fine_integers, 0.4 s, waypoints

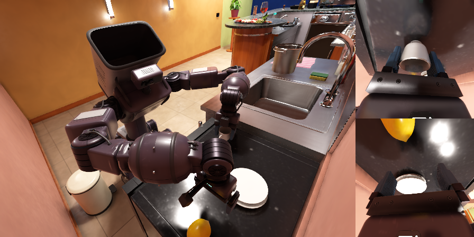R 881 -202 93, -1 6 -100, -100 0 1, 94. L 734 88 56, 6 -20 -98, 97 26 0, 59. Camera 1024 -446 570, -61 54 -58, 71 70 -9
88085,-20237,9345,-21941,21968,743,9400,73397,8807,5562,18101,23502,-1908,5862

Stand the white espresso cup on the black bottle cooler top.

88040,-20255,9513,-21930,21958,720,9400,72087,9944,4043,18121,23510,-1919,4873
